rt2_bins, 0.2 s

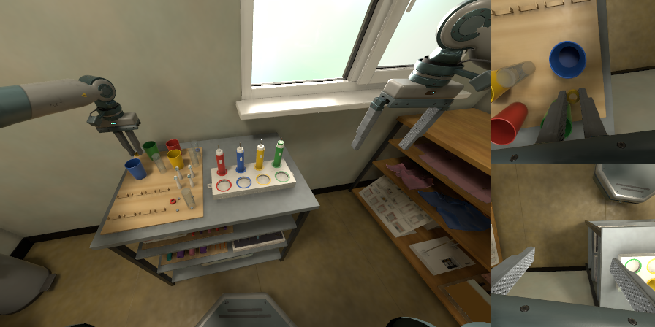R 497 -387 1039, 0 0 -100, 0 100 0, 128. L 671 453 874, 0 1 -100, -18 98 1, 20. Base. Camera 137 -1 1323, 71 -1 -70, -2 -100 0

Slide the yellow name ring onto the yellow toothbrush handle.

0 128 128 128 128 128 128 0 126 94 144 128 128 128 234 128 128 128
